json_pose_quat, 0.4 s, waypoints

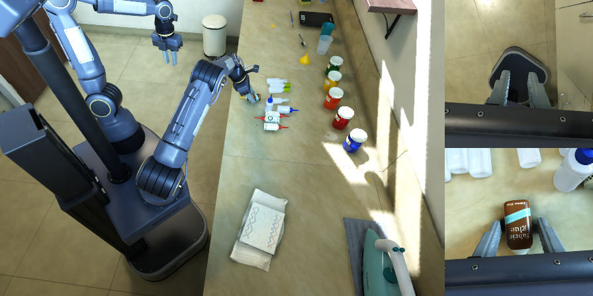R 657 17 856, 42 -33 -85, -61 -79 0, 52. L 379 253 1039, 0 -1 -100, 50 -87 1, 26. Camera -21 -589 1706, 36 44 -82, 79 -62 2
{"right": {"position": [0.657, 0.017, 0.856], "rotation": [0.090, 0.910, -0.310, 0.261], "gripper": 0.052}, "left": {"position": [0.379, 0.253, 1.039], "rotation": [0.004, 0.966, 0.257, 0.000], "gripper": 0.026}}

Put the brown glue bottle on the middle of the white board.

{"right": {"position": [0.658, 0.017, 0.856], "rotation": [0.092, 0.909, -0.311, 0.261], "gripper": 0.046}, "left": {"rotation": [0.003, 0.966, 0.257, 0.000]}}
